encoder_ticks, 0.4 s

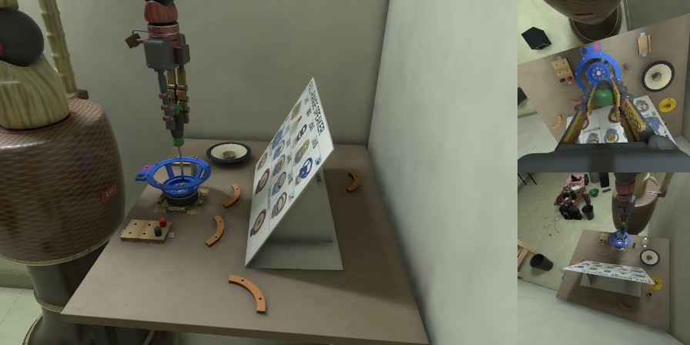R joints -8 -12 33 120 1 38 8, 391 52 216, 0 1 -100, 1 100 1, 31. Torso joints 251. Camera 828 -681 539, -26 83 -49, 95 30 -1
1963,1913,2428,3417,2059,2482,2134,31,251

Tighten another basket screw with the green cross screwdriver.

1962,1911,2432,3416,2055,2479,1482,22,251
